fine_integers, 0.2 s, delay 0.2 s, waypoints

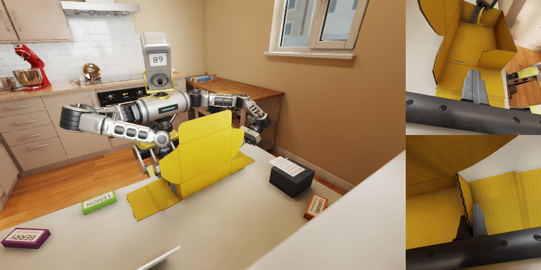R 471 -188 799, 33 -2 -94, -6 -100 0, 2. L 473 139 852, -9 -88 -47, -100 10 0, 0. Base. Camera 978 -420 1309, -71 53 -45, 61 79 -3
47139,-18823,79868,30872,-880,5213,231,47265,13933,85226,14705,-16234,8816,0,0,0,0

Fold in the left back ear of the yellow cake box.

47205,-18887,79289,30854,-891,5286,0,55307,15913,82606,14824,-16168,8861,0,-1,-21,-6
